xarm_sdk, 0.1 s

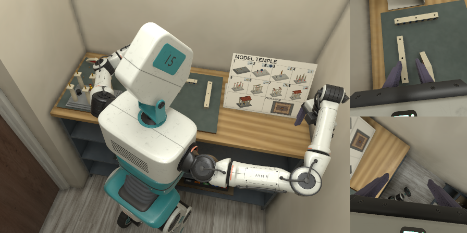R 442 -492 1119, 7 -6 -100, -64 -76 0, 128. L 574 255 951, 16 -41 -90, -91 -41 2, 44. Base. Camera -369 -391 2030, 51 34 -79, 57 -82 2
right.set_servo_cartesian([441.8, -491.7, 1119.2, 180.0, -5.5, -40.2])
right.set_gripper_position(850)
left.set_servo_cartesian([574.1, 254.5, 951.1, 178.9, -25.9, -65.5])
left.set_gripper_position(294)
base.move(0.0, 0.0, 0.0)

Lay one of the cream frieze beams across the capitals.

right.set_servo_cartesian([441.6, -491.7, 1119.2, 180.0, -5.5, -40.2])
left.set_servo_cartesian([603.0, 241.5, 929.4, 180.0, -25.9, -65.7])
base.move(-0.1, 0.0, 0.0)
